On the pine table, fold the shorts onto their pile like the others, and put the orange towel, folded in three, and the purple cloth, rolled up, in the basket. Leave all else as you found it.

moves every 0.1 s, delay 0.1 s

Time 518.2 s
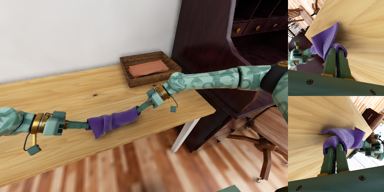C546 R492602323421557475490449415005e597546308 L439602305578557526442551563004e366545232 E486546

R501480506528481510500 L497480504528519507500
R501481506529482512500 L497480505530518507500
R501481507529482513500 L496481505531518506500
R501481507529482513500 L496481504531518506500
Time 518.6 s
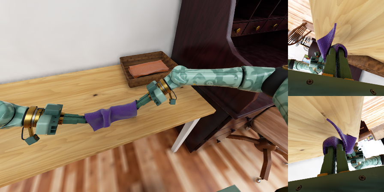C546 R491594325419554476520486403005e599548307 L439594308580554527459514590004e366546230 E486546

R501481507530482513500 L496481505532518506500e499500496
R501481506530483512500 L497481505532518507500
R501481506529483513500 L497481505531518507500
R500481506529482513500e500506499 L497481504531518506500
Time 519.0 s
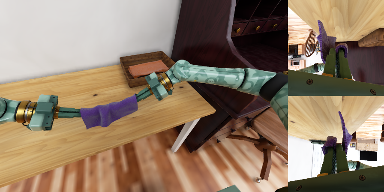C546 R491587327416549476542531415005e600552306 L438587310582549529485469594004e365547229 E486546

R500482506529482513500 L497481504531519506500
R500481506530483513500 L497481504532518507500
R501484505531485513500 L497484504532516507500
R501487505532487513500 L497487504533513507500
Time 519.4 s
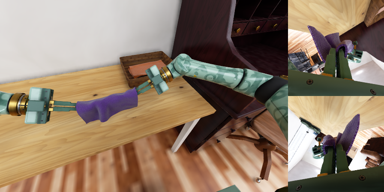C546 R490579330414543473550569448005e599555306 L437579312585544528511431572004e366549229 E486546

R500489505532488513500 L497489504534512507500
R500489505532488513500 L497489504534512507500
R500489504532488514500 L497489503534512507500
R501489504531489514500e500510497 L498488503534512507500
